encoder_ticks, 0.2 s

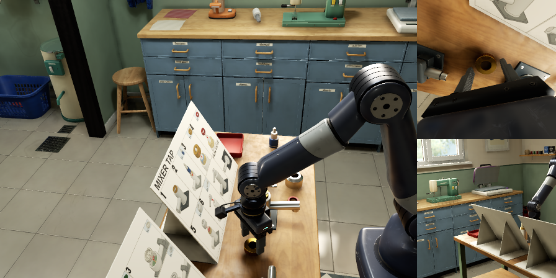R joints 1 32 96 0 53 146, 473 -9 834, -1 0 -100, 54 -84 0, 61. Torso joints 410. Camera 501 655 1649, 9 -81 -58, -100 -7 -6
2062,2417,3137,2044,2646,3712,61,410

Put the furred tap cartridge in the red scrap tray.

2077,2342,3136,2058,2689,3710,44,410
